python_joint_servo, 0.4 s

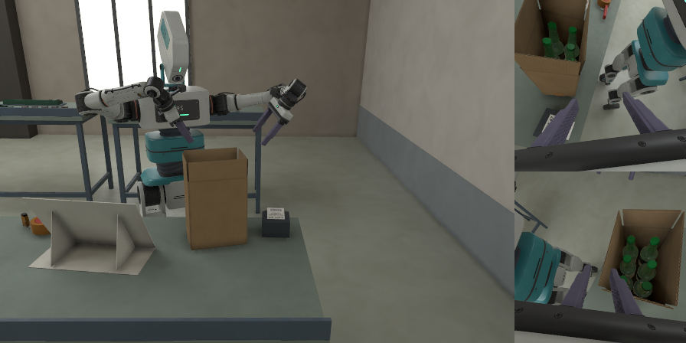R joints 108 30 -87 81 136 -88 -28, 431 -25 1175, -28 51 -81, 94 0 -33, 38. L joints 110 57 -95 75 135 -109 -55, 430 289 1148, -30 -50 -81, -94 0 35, 88. Torso joints 396. Base. Camera 1971 -390 1592, -86 37 -34, 39 92 1
right.servo_j([1.890, 0.517, -1.526, 1.411, 2.381, -1.531, -0.488])
right.gripper.move(0.038)
left.servo_j([1.922, 0.997, -1.664, 1.303, 2.350, -1.896, -0.968])
left.gripper.move(0.088)
torso.move(0.396)
base.move(0.000, 0.000, 0.000)

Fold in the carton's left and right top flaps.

right.servo_j([1.891, 0.513, -1.527, 1.409, 2.380, -1.532, -0.487])
left.servo_j([1.922, 1.002, -1.663, 1.307, 2.349, -1.894, -0.969])
base.move(0.002, -0.001, -0.137)
